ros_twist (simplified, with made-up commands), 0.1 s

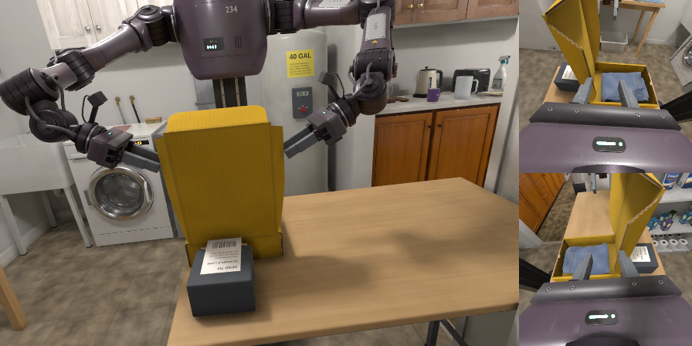R 544 -178 254, 0 87 -49, 100 0 0, 48. L 546 116 253, -3 -87 -48, -100 4 0, 48. Base. Camera 1169 -1 436, -93 7 -35, 10 99 -8

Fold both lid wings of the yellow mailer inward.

right_twist: {linear: {x: 0.010, y: -0.048, z: 0.006}, angular: {x: 0.00, y: 0.00, z: 0.00}}
right_gripper: {position: 0.048}
left_twist: {linear: {x: 0.016, y: 0.050, z: 0.006}, angular: {x: 0.00, y: 0.00, z: 0.00}}
left_gripper: {position: 0.048}
cmd_vel: {linear: {x: 0.000, y: 0.000}, angular: {z: 0.00}}
